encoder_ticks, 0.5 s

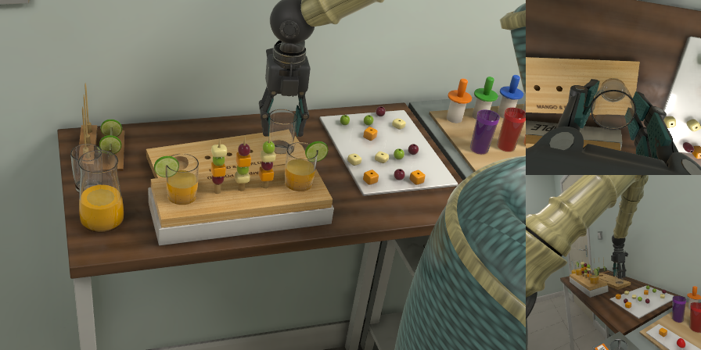R joints 138 20 31 103 -44 -54 74, 736 -131 80, 0 0 -100, -52 -85 0, 57. Torso joints 539. Base. Camera -300 770 955, 62 -51 -59, -60 -80 7
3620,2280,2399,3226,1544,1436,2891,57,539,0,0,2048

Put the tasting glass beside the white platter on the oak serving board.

3616,2283,2401,3226,1540,1436,2894,78,539,0,0,2048
